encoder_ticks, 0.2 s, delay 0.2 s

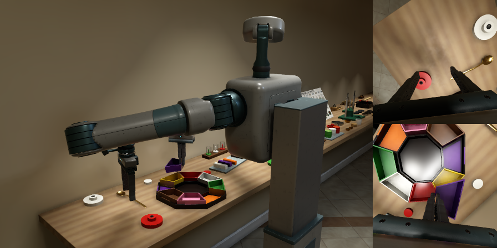R joints 69 24 -83 103 -109 92 -44, 558 -66 111, 0 -1 -100, 85 52 0, 3. L joints 77 66 -97 125 75 -78 -49, 457 345 122, -1 0 -100, 94 -35 -1, 95. Torso joints 858. Base. Camera -639 1086 764, 69 -68 -26, -71 -71 -1
2830,2326,1101,3217,802,3098,1542,3,2924,2795,943,3471,2896,1163,1490,95,858,0,0,2048

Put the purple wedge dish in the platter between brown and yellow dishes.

2823,2183,1060,3203,782,3104,1531,4,2924,2795,943,3472,2896,1163,1491,95,858,0,0,2048
